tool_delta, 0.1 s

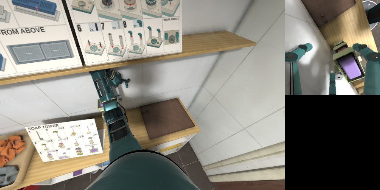R -166 536 499, 8 100 2, -69 7 -72, 121, tips 0 -69 152, 60 34 152, -59 34 153. Base. Head 1 49. Camera 1678, 0 75 66, 100 0 0

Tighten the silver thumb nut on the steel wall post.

R496506498499499500483t500506500i489494500m510494500 B500500500 E501500
